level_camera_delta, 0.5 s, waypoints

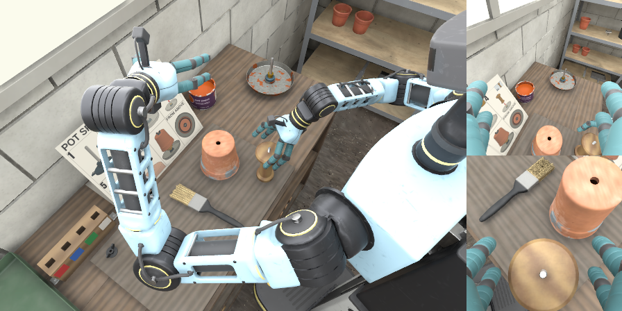R 92 759 494, -57 81 -14, -24 0 97, 98, tips 19 -57 131, 19 57 131, -19 57 131, -19 -57 131. L -123 418 472, 20 43 88, 98 -9 -18, 112, tips 19 66 131, 19 -66 131, -19 -66 131, -19 66 131. Base. Camera 935, -1 85 53, 100 1 0

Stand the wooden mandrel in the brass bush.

R499506500500500500485t500511500i500489500m500489500r500511500 L500500500 B500500500
